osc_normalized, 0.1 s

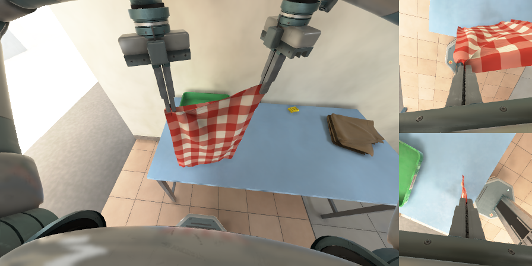R 518 -162 531, 0 1 -100, -95 -33 0, 2. L 410 113 530, -13 -5 -99, 33 -94 0, 2. Base. Head 5 52. Camera 131 6 780, 61 5 -79, 9 -100 0

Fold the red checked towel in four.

[0.000, 0.000, 0.000, 0.000, 0.000, 0.000, 0.94, 0.000, 0.000, 0.000, 0.000, 0.000, 0.000, 1.00, 0.000, 0.000, 0.000, 0.000, 0.000]
